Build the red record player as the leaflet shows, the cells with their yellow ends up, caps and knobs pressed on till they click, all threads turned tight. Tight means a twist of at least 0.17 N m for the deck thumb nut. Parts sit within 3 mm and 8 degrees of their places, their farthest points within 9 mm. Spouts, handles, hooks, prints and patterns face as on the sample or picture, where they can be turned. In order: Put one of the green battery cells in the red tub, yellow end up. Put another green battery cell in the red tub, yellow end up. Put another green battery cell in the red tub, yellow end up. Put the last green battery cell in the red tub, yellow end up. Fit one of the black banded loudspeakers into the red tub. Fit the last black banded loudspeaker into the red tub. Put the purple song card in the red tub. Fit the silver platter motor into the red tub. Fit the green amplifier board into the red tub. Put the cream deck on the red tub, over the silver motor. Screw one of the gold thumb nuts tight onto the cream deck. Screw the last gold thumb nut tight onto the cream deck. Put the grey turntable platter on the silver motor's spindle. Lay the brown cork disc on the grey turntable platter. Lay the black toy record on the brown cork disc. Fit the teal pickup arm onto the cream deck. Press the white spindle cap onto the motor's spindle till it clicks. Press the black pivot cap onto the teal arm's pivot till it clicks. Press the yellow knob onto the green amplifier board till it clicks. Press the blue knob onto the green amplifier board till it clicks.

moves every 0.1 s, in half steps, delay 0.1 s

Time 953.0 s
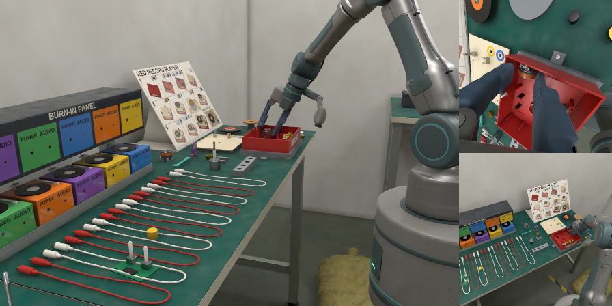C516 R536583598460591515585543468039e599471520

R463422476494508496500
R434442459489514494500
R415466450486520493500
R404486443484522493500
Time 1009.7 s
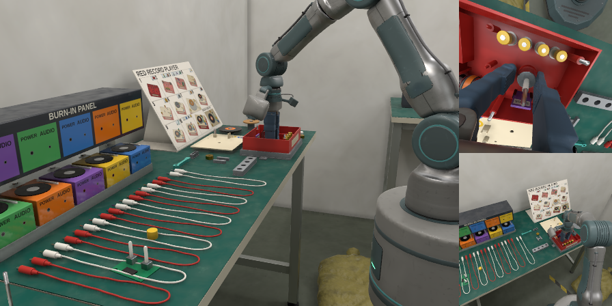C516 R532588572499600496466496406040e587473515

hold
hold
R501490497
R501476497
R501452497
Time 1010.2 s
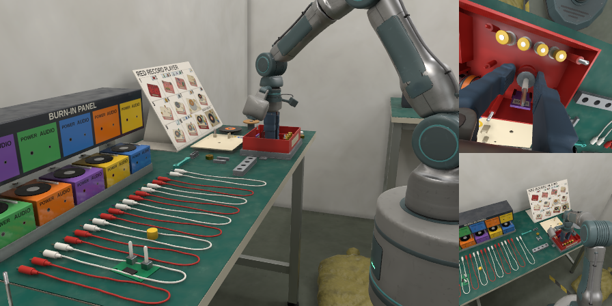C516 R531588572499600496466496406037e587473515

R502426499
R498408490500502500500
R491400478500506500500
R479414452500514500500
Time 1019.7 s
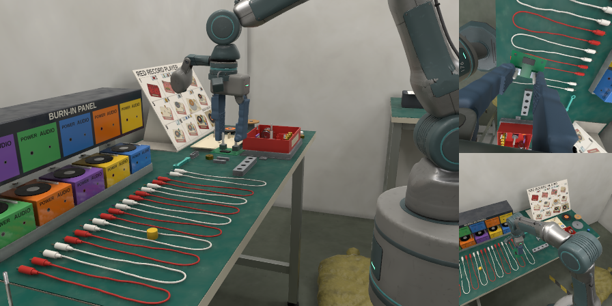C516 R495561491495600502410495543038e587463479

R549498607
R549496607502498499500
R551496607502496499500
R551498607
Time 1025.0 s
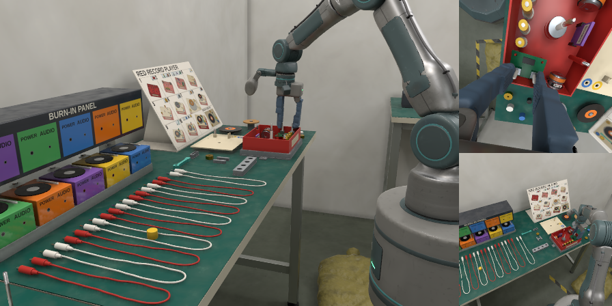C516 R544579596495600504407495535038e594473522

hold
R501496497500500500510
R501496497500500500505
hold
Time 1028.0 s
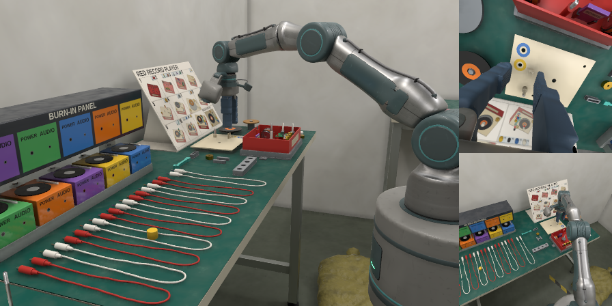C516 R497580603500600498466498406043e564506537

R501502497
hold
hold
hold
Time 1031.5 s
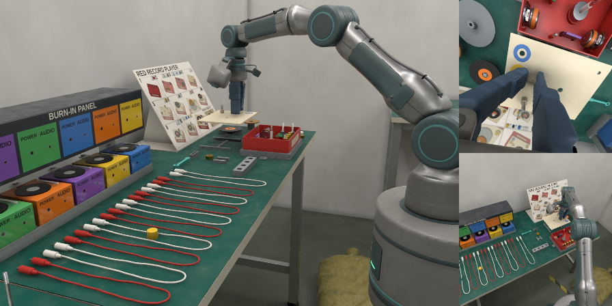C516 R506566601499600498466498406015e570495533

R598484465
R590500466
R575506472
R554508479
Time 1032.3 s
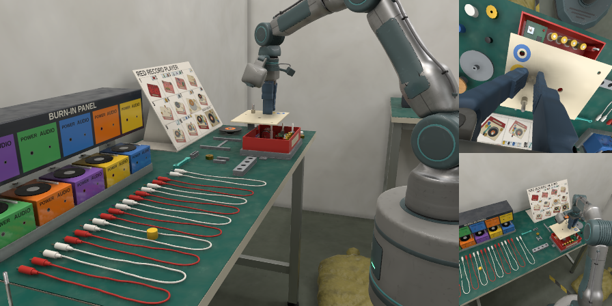C516 R531566592499600499466498406015e588475520

hold
hold
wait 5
R510498494
R520498490
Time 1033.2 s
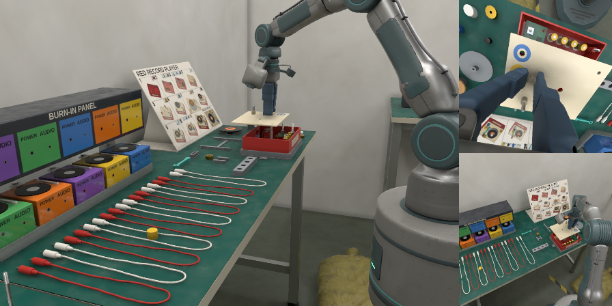C516 R532566592499600499466498406015e589475521

R532498487498500501500
R537496485
R535498486
R527498487
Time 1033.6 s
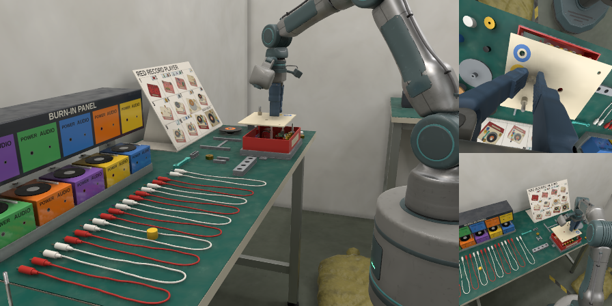C516 R538567590499600498466498406015e592472519

R516500491497500499500
R510502494
R505504496
R503504497
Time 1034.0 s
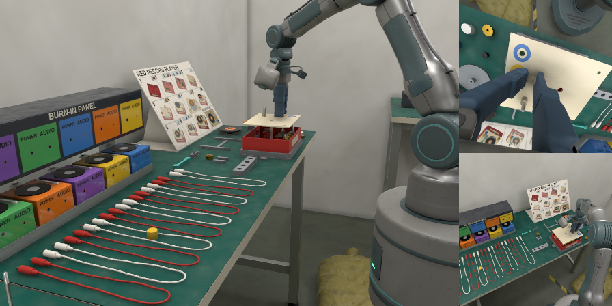C516 R541568588499600497466497406015e594471517

R501504497
R502506499
R501508497
R501510497
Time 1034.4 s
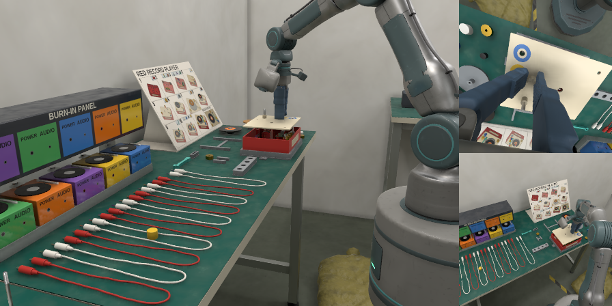C516 R541570588499600497466497406015e593471518

R501510497
R501510497
R501510497
R501510497
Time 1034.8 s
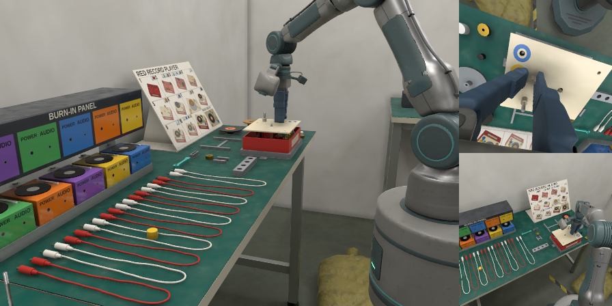C516 R541572588499600497466497406015e593472519

R501510497
R501508497
R501510497
R503510497
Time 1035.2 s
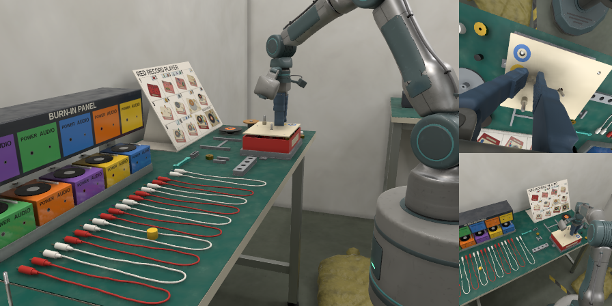C516 R541575588499600497466497406015e592473519

R504506499
R502502499
hold
hold
R500500496500500500510
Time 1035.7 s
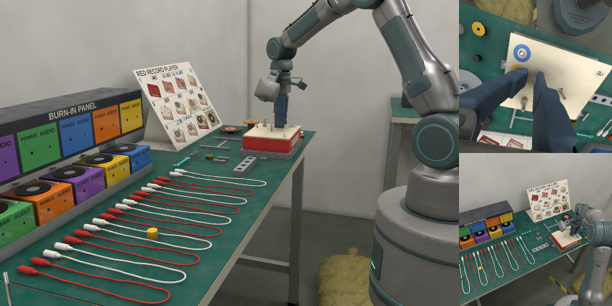C516 R541577588499600497466497406015e592473520

R500500496500500500504
R500500494
R500498496
R501488497
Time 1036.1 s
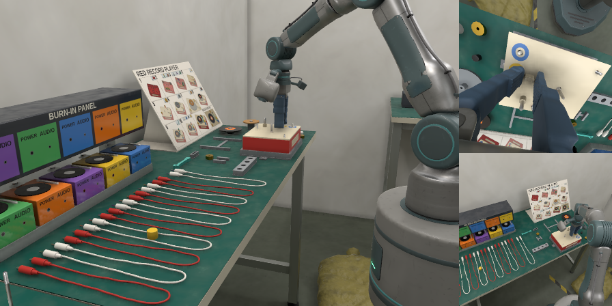C516 R541577588500600498465498406019e592473519

R501470497
R493448492
R481436484
R453448467498500501500
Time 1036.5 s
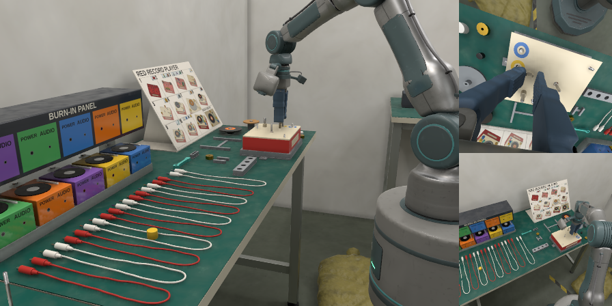C516 R540570587499600497465497406019e593472518

R426470450496500501500
R409488439494500502500
R406494436494500502500
R406496438494500502500
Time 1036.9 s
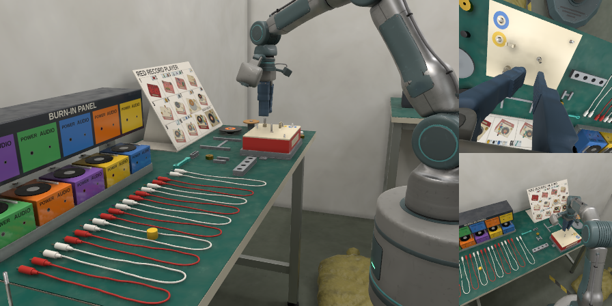C516 R524565578499600495465494406019e588472514

R406496438495500504500
R408498437495500504500
R408498437495500504500
R407504440494500502500
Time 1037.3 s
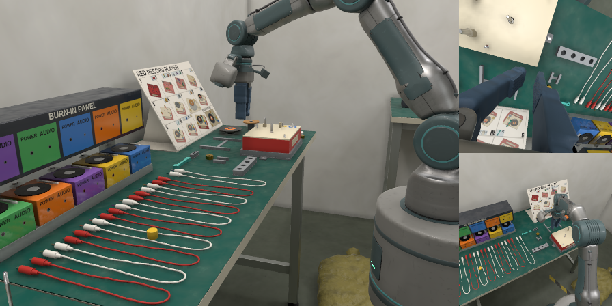C516 R505564565497600492465491407019e579475513

R409514439494500502500
R418534445495500504500
R429552451
R450566466497500503500
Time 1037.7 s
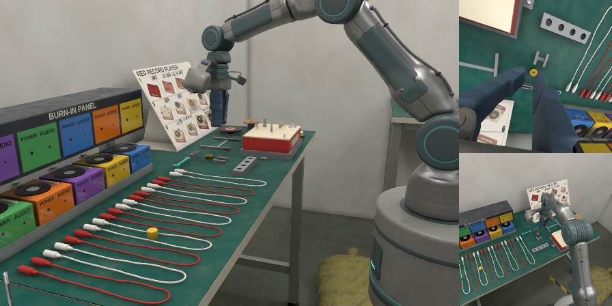C516 R487569554496599488466487407019e569481511

R470570480
R490558491
R498542494
R501526497
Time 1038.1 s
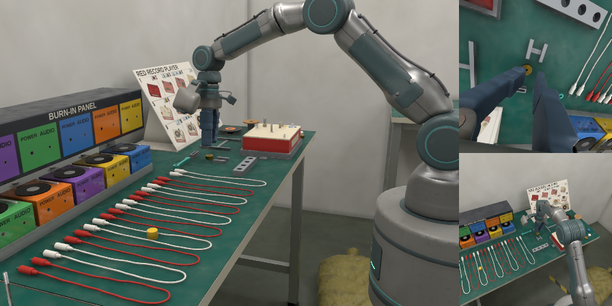C516 R481582550495599487466486407019e562487512

R502516499
R502506499
hold
hold
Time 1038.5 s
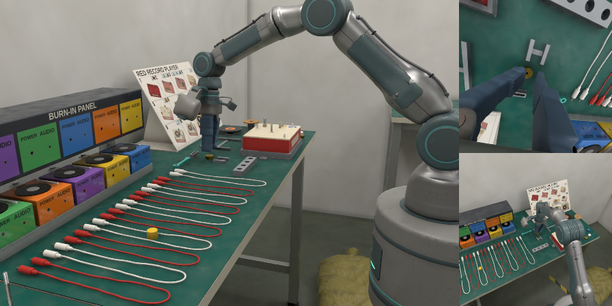C516 R481586550495599487466486407019e561488513

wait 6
R501502497500500500515
R499508498
R499520498
R501528497
R504528499
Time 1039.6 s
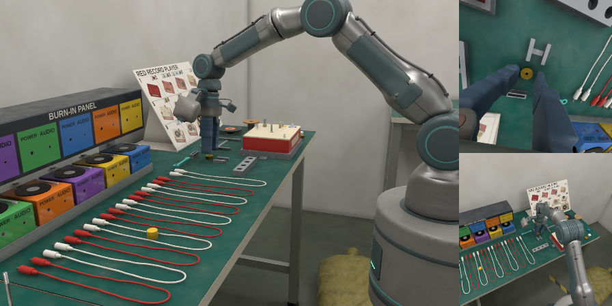C516 R481588550495599487466486407034e560489513

R503522503
R503510503
hold
hold
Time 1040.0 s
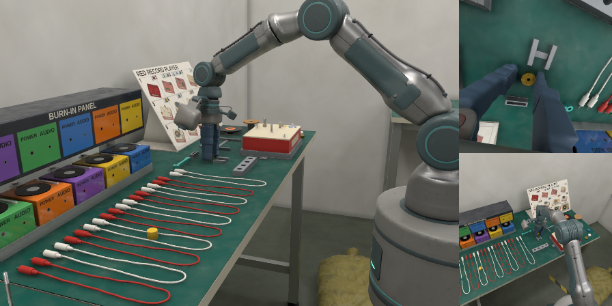C516 R481593551495599487466486407034e559491514

hold
R501498497500500500466
hold
hold
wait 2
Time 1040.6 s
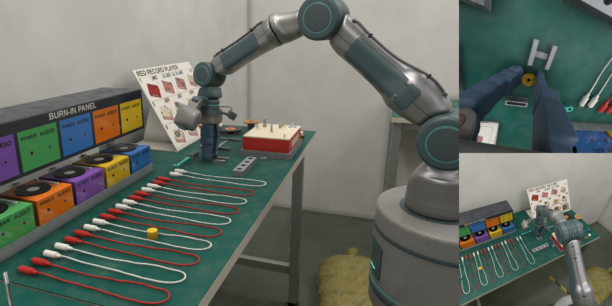C516 R481593551495599487466486407024e559491514

hold
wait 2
R502482499500498500500
R508466503500494500500
R524446518500478500500
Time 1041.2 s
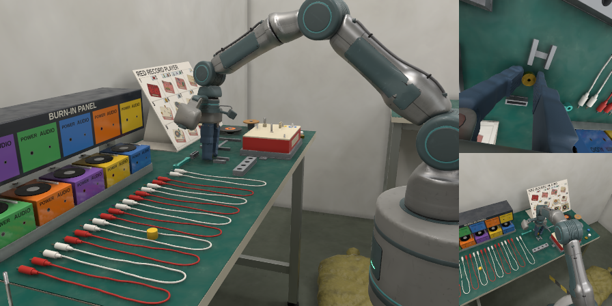C516 R481592551495599487467486407024e559491514

R543440532500460500500
R560442547500442500500
R568450557500432500500
R572458562499428498500
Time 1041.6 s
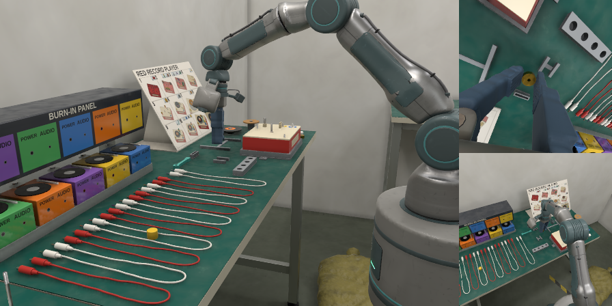C516 R490581559499599486497486401024e565487515

R574460561499428498500
R573464559501428497500
R573464559502428499500
R574466561502428499500
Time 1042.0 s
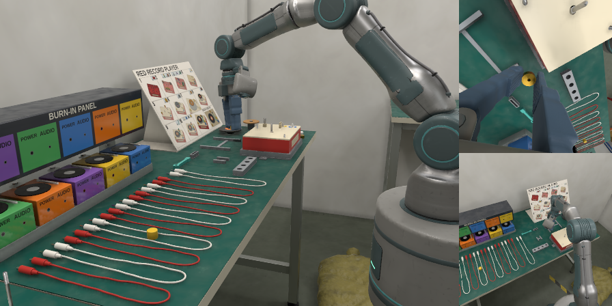C516 R505573571506599487546486412024e570485520

R574466561500430500500
R567470555500434500500
R558474548502442499500
R545482536502456499500
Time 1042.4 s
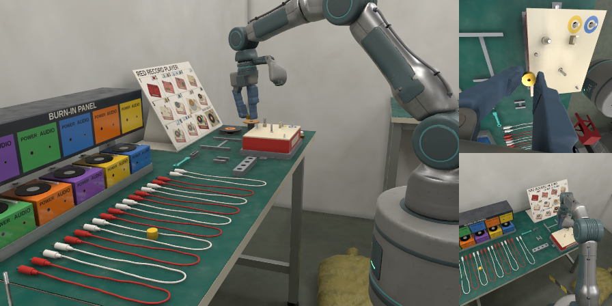C516 R519567584511599491581486444024e577482522

R532488526502468499500
R519496516502480499500
R512498508502488499500
R507500501
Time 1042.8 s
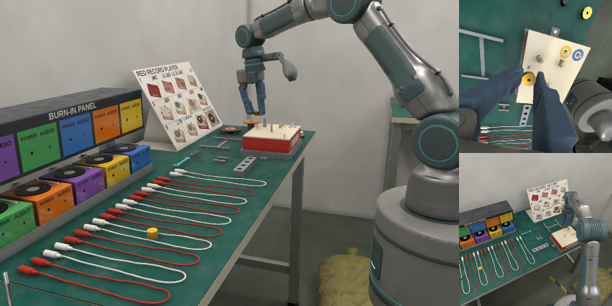C516 R525566589513599495591486461024e580481524

hold
R501498497500500500500
hold
hold
hold
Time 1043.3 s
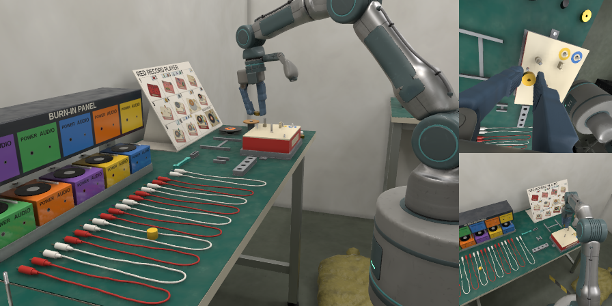C516 R525566589513599495592486463024e580481524

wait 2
R501504497
R501512497502500499500
R501524497
R501528497
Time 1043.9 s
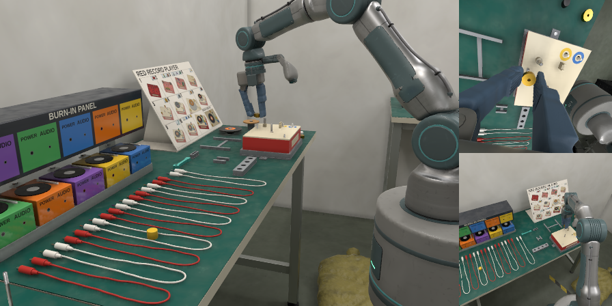C516 R525568589513599496592486463024e579481524

R503524497
R501516497
R501510497
R501508497
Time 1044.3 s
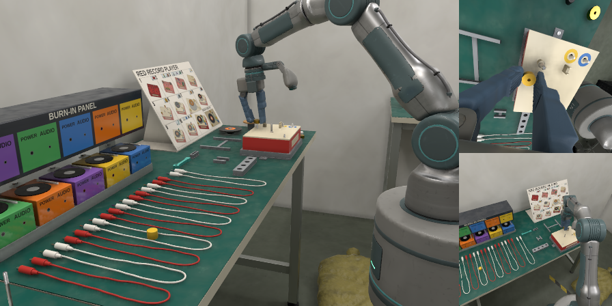C516 R525573589513599496592486463024e579482524

R502506499
R502506499
R501508497
R500508496502504499500
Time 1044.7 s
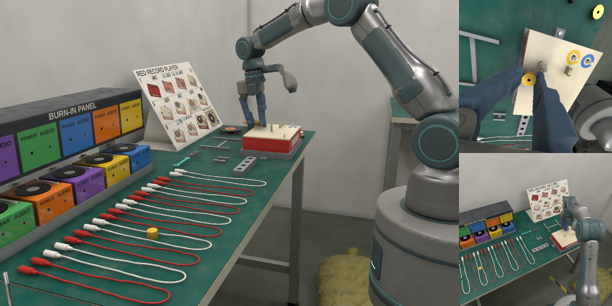C516 R525575589513599496592486463024e578483525

R500504494502530499500
R499500492501560502500
R496500491499578503500
R496500491500578500500
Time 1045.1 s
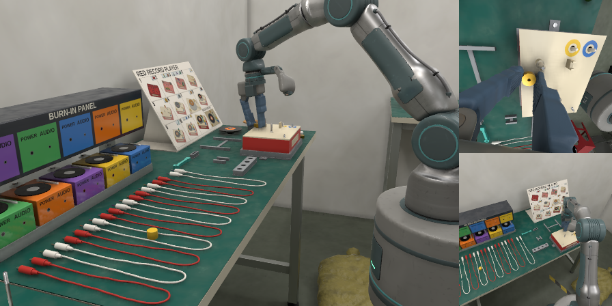C516 R525576588511599493578487439023e578483525

R498500494500552500500
hold
R501500497
hold
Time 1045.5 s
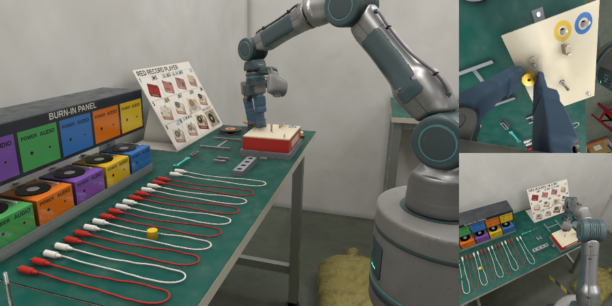C516 R524576588508599490557487419023e579483526

hold
R503500497500500500510
R503500497500500500505
R501498497
R496496500
R478496489
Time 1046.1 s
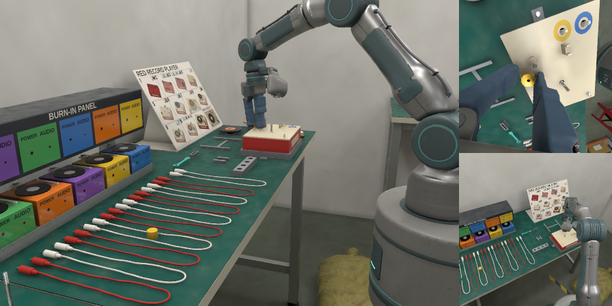C516 R524577587508599490557487419028e579483526

R465498477501500502500
R474498472
R501498480
R548496511
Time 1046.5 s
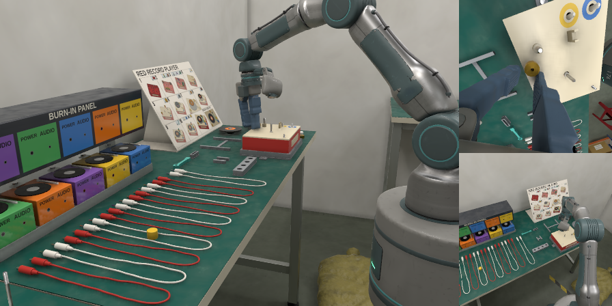C516 R519577584508599490557487419029e577484525

R573494542
R557496546
R513498523
R457498483
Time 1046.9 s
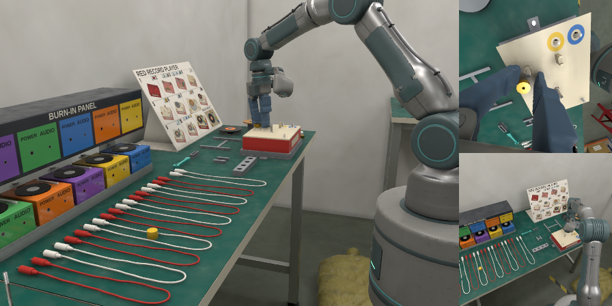C516 R529577590507599490557487419029e582482527

R430498455
R446498451
R491498471500500500500
R546496512
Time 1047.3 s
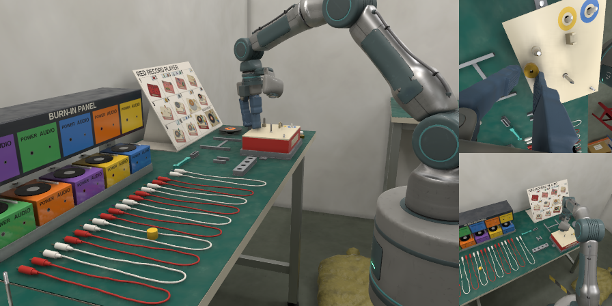C516 R519577584508599490557487419029e577484525

R573496542
R557498546
R514498525
R457496485
